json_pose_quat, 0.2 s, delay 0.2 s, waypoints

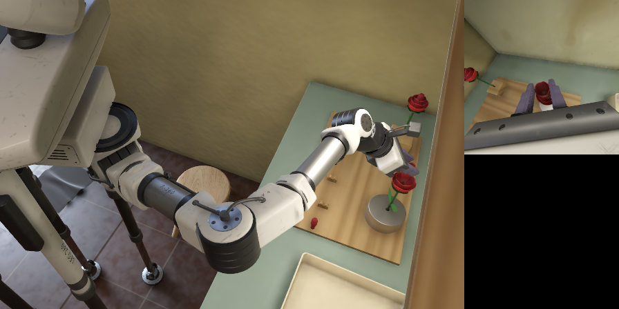R 907 73 251, 76 9 -64, 11 -99 0, 29. Base. Camera 527 -522 998, -4 62 -78, 100 7 0
{"arm": {"position": [0.907, 0.073, 0.251], "rotation": [0.025, -0.904, -0.048, -0.423], "gripper": 0.029}, "base": [0.000, 0.000, 0.000]}

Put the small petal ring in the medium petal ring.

{"arm": {"position": [0.908, 0.070, 0.234], "rotation": [0.024, -0.904, -0.047, -0.424], "gripper": 0.025}}
